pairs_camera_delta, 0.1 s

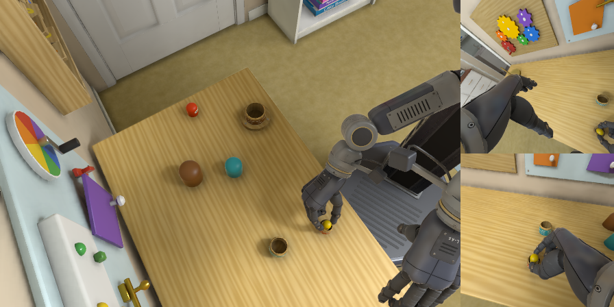R 229 167 853, 26 79 56, -92 38 -11, 10, tips 15 27 124, 15 61 126, 6 44 68, -10 41 61, -22 40 55. L 266 176 571, -1 39 92, 38 -85 37, 96, tips 15 12 123, 21 -106 124, 4 -106 125, -13 -107 122, -28 -104 102. Camera 898, -6 -41 -91

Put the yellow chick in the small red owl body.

R: position x=+0 y=+0 z=+0 grip=+6 thumb thumb_x=+0 thumb_y=-5 thumb_z=+0 index index_x=-1 index_y=+5 index_z=+0 middle middle_x=+0 middle_y=+0 middle_z=+0 ring ring_x=+0 ring_y=+0 ring_z=+0 little little_x=+1 little_y=+0 little_z=-1 | L: position x=+0 y=+0 z=+0 rotation rx=+0.0 ry=+0.0 rz=+0.0
